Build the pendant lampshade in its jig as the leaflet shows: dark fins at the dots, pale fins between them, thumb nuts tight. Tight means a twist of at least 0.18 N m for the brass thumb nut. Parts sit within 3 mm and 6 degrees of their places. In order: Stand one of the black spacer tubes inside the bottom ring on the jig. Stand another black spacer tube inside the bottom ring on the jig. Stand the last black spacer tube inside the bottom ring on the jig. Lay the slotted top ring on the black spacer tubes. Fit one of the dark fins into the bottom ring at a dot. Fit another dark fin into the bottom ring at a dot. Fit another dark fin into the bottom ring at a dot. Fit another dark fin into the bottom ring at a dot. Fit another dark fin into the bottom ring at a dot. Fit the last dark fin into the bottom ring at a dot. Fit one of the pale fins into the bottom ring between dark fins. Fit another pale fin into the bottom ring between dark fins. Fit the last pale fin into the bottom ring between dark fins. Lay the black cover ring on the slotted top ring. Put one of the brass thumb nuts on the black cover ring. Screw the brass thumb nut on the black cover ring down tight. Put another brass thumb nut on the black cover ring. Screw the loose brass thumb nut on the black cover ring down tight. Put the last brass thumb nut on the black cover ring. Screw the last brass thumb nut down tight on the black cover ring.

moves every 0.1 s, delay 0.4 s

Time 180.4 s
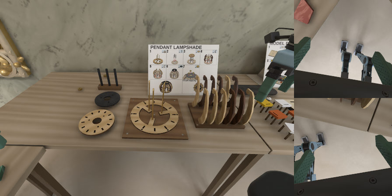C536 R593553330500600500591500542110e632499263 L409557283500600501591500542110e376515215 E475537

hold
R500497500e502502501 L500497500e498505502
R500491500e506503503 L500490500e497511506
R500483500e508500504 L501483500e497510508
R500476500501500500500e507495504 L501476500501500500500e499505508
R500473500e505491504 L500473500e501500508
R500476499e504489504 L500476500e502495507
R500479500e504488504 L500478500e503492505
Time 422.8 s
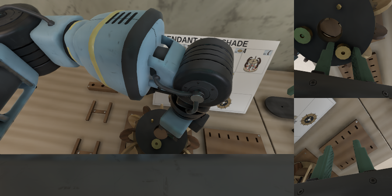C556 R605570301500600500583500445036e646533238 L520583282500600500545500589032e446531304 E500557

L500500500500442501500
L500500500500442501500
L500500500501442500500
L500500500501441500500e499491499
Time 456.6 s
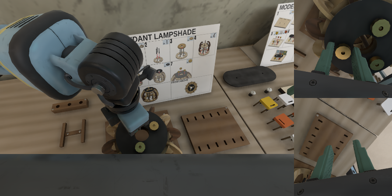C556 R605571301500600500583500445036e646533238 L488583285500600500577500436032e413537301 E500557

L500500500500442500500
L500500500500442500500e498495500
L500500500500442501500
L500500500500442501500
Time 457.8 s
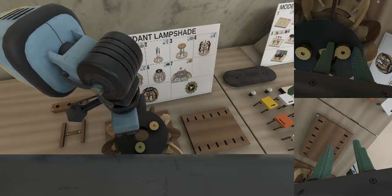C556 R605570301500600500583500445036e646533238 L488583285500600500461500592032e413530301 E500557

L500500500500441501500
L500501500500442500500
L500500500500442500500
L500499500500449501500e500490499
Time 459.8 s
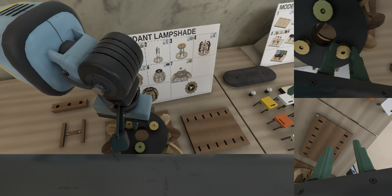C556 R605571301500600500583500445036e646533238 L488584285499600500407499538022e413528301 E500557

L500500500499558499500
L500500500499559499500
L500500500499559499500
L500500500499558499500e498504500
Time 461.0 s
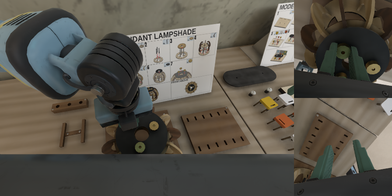C556 R605570301500600500583500445036e646533238 L488583285500600500600500509022e413535301 E500557

L500500500500558499500
L500500500500554499510
L500500500500534499500
L500500500499512500500
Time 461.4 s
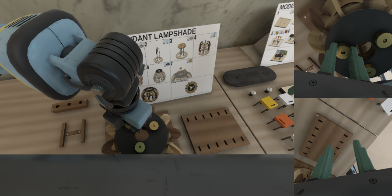C556 R605570301500600500583500445036e646533238 L488583285500600500569500428022e413537301 E500557

L500500500499502500500
L501500500500496500500
L500500500500475500500
L500500500500453500500e499494499
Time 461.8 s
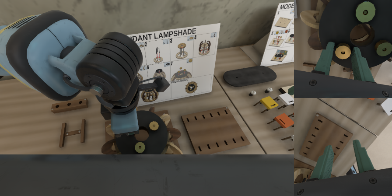C556 R605570301500600500583500445036e646533238 L488583285500600500513500401032e414538301 E500557

L500500500500444500500
L500500500500442501500
L500501500500441501500
L500500500500441501500e499494500
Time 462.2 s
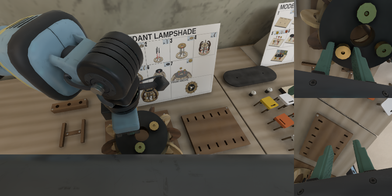C556 R605570301500600500583500445036e646533238 L488583285500600500538500408032e413537301 E500557

L500500500500442500500
L500500500500442500500
L500500500500442501500
L500500500500441501500e500493500
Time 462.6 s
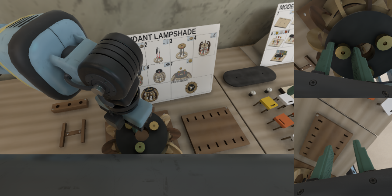C556 R605571301500600500583500445036e646533238 L488584285500600500596500471032e413536301 E500557

L500500500500441500500
L500499500500442500500
L500499500500442501500
L500500500500442501500e500494500
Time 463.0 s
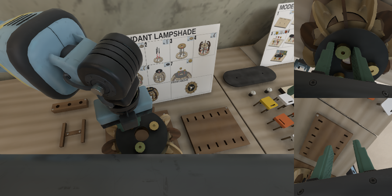C556 R605571301500600500583500445036e646533238 L488584285500600500583500556032e413534301 E500557

L500501500500442500500
L500500500500442500500
L500499500500442501500e501491499
L500500500500442501500
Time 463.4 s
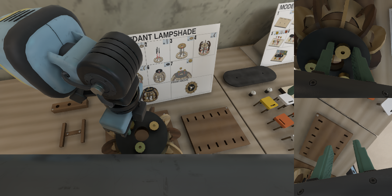C556 R605570301500600500583500445036e646533238 L488583285500600500508500600032e413531301 E500557

L500500500500442501500
L500501500500442500500
L500500500501442500500e500492499
L499500500500442501500
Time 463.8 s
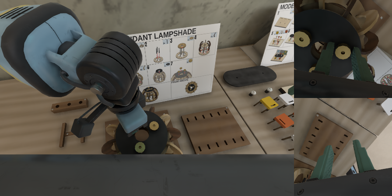C556 R605570301500600500583500445036e646533238 L488583285500600500428500569032e413529300 E500557

L500500500500441501500
L500500500500446500500
L500500500500467500500
hold
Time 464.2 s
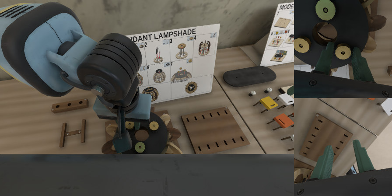C556 R605571301500600500583500445036e646533238 L488583285500600501401500488032e413526300 E500557

L500500500500498500500
hold
hold
L500500500500497500468
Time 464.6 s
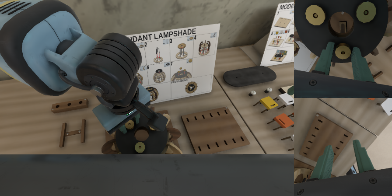C556 R605570301500600500583500445036e646533238 L488583285500600500427500431032e413525300 E500557

L500499500500498500500
L500499500500521500500e500499500
L500500500500546500500
L500500500500556500500
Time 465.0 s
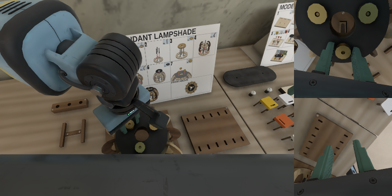C556 R605570301500600500583500445036e646533238 L488583285500600500428501431032e413525300 E500557

L500500500500558500500e500506501
L500500500500559500500
L500500500499559499500
L500500500499559499500e499505500
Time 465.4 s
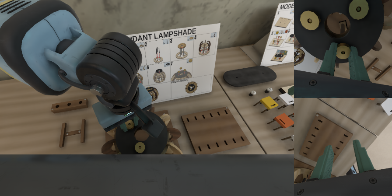C556 R605570301500600500583500445036e646533238 L488583285500600500406500467022e413526300 E500557

L500500500500559499500
L500500500500558499500
L500500500500559499500
L500500500499558499500
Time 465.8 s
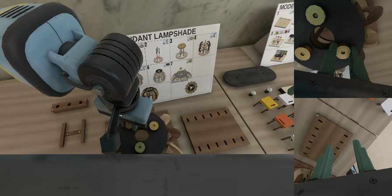C556 R605570301500600500583500445036e646533238 L488583285500600500415500553022e413529301 E500557

L500500500499557499500e499503500
L500500500499556499500
L500500500499555499500
L500500500499556499500
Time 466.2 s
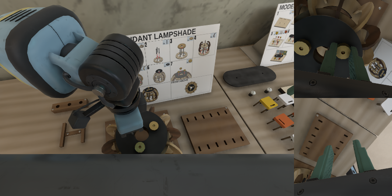C556 R605571301500600500583500445036e646533238 L488584285499600500488499599022e413532301 E500557

L500500500499556499500
L500500500500556499500e498503500
L500500501500556499500
L500500501500556499500
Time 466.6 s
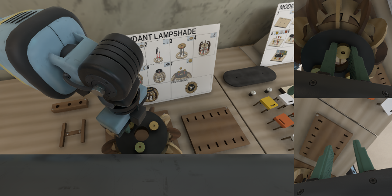C556 R605570301500600500583500445036e646533238 L488584285500600500567500574022e413534301 E500557

L500500501500555499500
L500500501500556499500e501502499
L500500500500556499500
L500500500499556499500
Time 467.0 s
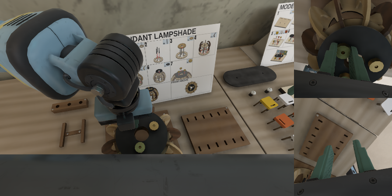C556 R605570301500600500583500445036e646533238 L488583285500600500600500498022e413536301 E500557

L501500500499556499500
L501500500500547499510
L501499500500525499500
L500500500499507500500
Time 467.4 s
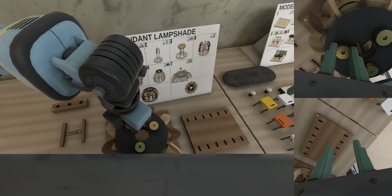C556 R605571301500600500583500445036e646533238 L488584285500600500564501424022e413538301 E500557

hold
L500500500500491500500
L500500500500468500500e499495500
L500500500500449500500
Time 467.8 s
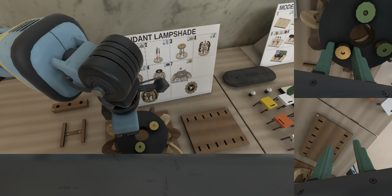C556 R605571301500600500583500445036e646533238 L488584285500600500515500401032e414539301 E500557

L500500500500442500500
L500500500500442501500
L500500500500442501500e500494500
L500500500500442500500
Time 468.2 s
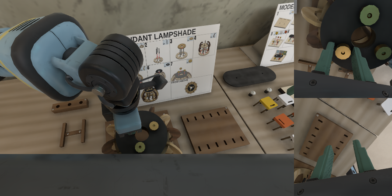C556 R605571301500600500583500445036e646533238 L488584285500600500546500411032e413538301 E500557

L500500500500442500500
L500500500500442500500e500495500
L500500500500442501500
L500500500500442501500
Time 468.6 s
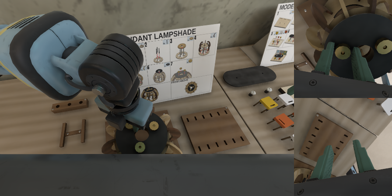C556 R605571301500600500583500445036e646533238 L488584285500600500598500480032e413536301 E500557

L500499500500442500500e499494499
L500500500500441500500
L500500500500441500500
L500500500500442501500e500494500
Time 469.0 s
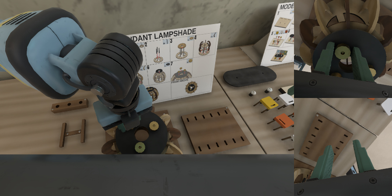C556 R605570301500600500583500445036e646533238 L488583285500600500578500563032e413534301 E500557

L500500500500442501500
L500500500500441500500
L500500500500442500500
L500500500500442501500e501491499
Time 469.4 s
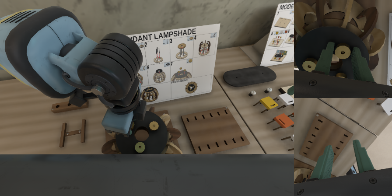C556 R605570301500600500583500445036e646533238 L488583285500600500500500600032e413531301 E500557

L500500500500441501500
L500500500500441501500
L500500500500441501500
L500500500500442501500e501491499
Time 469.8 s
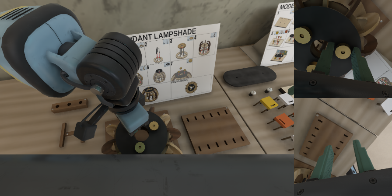C556 R605570301500600500583500445036e646533238 L488583285500600500422500563032e413529300 E500557

L500500500500442500500
L500500500500450500500
L499500500500473501500
hold
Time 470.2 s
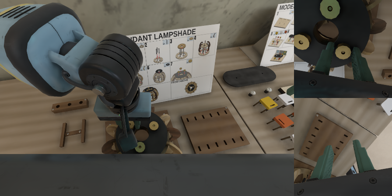C556 R605571301500600500583500445036e646533238 L488584285500600500402500479032e413526300 E500557

hold
L500500500500499500468
L500500500500502500500
L500500500500522499500
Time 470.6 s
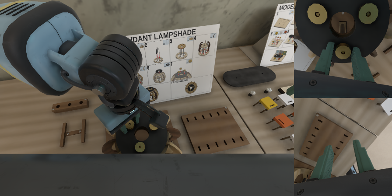C556 R605571301500600500583500445036e646533238 L488584285500600500429500429032e413525300 E500557

L500500500500545499500
L500500500500555499500
L500500500500556499500e499505501
L500500500500556499500
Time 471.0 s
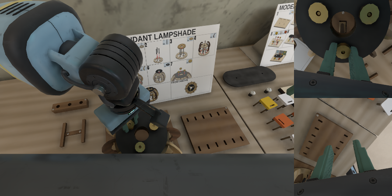C556 R605571301500600500583500445036e646533238 L488584285500600500426500433022e413526300 E500557

L500500500500557499500
L500500500500557499500e499504500
L500500500500556499500
L500500500500557499500
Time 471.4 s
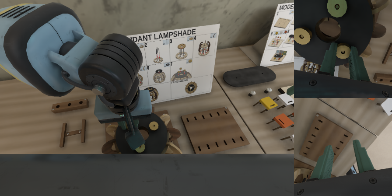C556 R605570300500600500583500445036e646533238 L488583285500600500400500509022e413528300 E500557

L500500500499557499500
L500500500499557499500e498504500
L500500500499557499500
L500500500499557499500
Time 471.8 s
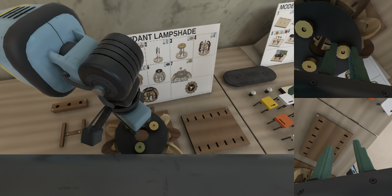C556 R605570301500600500583500445036e646533238 L488584285499600500442499581022e413530301 E500557

L500500500499556499500
L500500500499556499500e498505500
L500500501499555499500
L500500501500545499500
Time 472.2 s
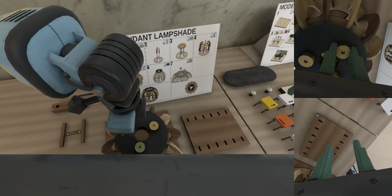C556 R605570301500600500583500445036e646533238 L488584285500600501525500597022e413533301 E500557

L500500501500535500500
L500500501500529500500
L500500501500528500500e499499500
L500500501500528499500
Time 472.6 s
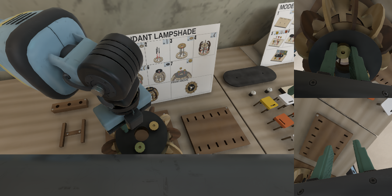C556 R605570301500600500583500445036e646533238 L488583285500600500588500548022e413535301 E500557

L500500501500528499500
L500500501500528500500
L500500501500528499500
L500500501500528499500
